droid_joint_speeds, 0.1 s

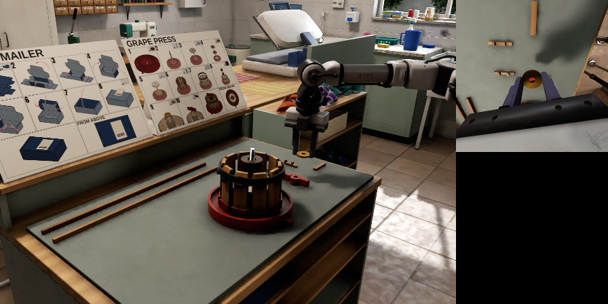R joints 63 97 -89 106 -84 89 -63, 724 -87 978, 1 0 -100, -97 -26 0, 38. Torso joints 676. Base. Camera 182 882 1412, 60 -71 -37, -76 -65 2

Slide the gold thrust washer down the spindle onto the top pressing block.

[-0.47, 0.18, 0.16, 0.01, 0.22, 0.11, 0.51, 1.00, 0.000, 0.000, 0.000, 0.00]
